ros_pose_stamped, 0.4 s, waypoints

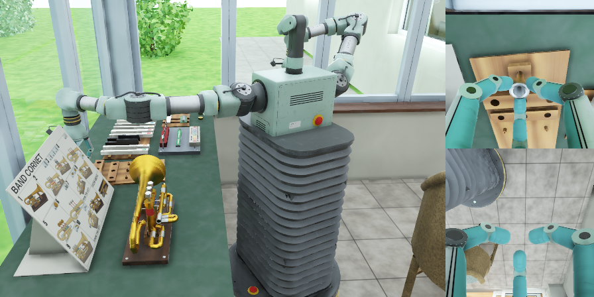R 345 -219 218, 0 0 -100, 60 -80 0, 27, tips 0 -22 132, 18 11 133, -19 11 133. L 274 785 74, 0 0 -100, 99 13 0, 21, tips 0 18 146, 16 -10 146, -17 -9 146. Base. Camera -1136 860 735, 81 -40 -43, -44 -90 0
right_pose: {position: {x: 0.3446, y: -0.2195, z: 0.2179}, orientation: {x: -0.948, y: -0.319, z: 0.001, w: 0.002}}
right_gripper: {position: 0.0269}
right_thumb: {thumb_x: 0.0000, thumb_y: -0.0216, thumb_z: 0.1323}
right_index: {index_x: 0.0182, index_y: 0.0106, index_z: 0.1330}
right_middle: {middle_x: -0.0188, middle_y: 0.0110, middle_z: 0.1327}
left_pose: {position: {x: 0.2744, y: 0.7849, z: 0.0738}, orientation: {x: -0.658, y: -0.753, z: 0.003, w: 0.000}}
left_gripper: {position: 0.0209}
left_thumb: {thumb_x: 0.0000, thumb_y: 0.0176, thumb_z: 0.1459}
left_index: {index_x: 0.0159, index_y: -0.0097, index_z: 0.1460}
left_middle: {middle_x: -0.0166, middle_y: -0.0094, middle_z: 0.1458}
base: {forward: 0.0000, left: 0.0000, turn_left: 0.000}

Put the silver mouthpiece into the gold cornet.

right_gripper: {position: 0.0268}
right_index: {index_x: 0.0179, index_y: 0.0108, index_z: 0.1325}
right_middle: {middle_x: -0.0187, middle_y: 0.0109, middle_z: 0.1328}
left_pose: {position: {x: 0.2814, y: 0.7567, z: 0.1333}, orientation: {x: -0.632, y: -0.775, z: 0.014, w: -0.017}}
left_gripper: {position: 0.0059}
left_thumb: {thumb_x: 0.0000, thumb_y: 0.0060, thumb_z: 0.1406}
left_index: {index_x: 0.0010, index_y: -0.0003, index_z: 0.1378}
left_middle: {middle_x: -0.0016, middle_y: -0.0011, middle_z: 0.1376}
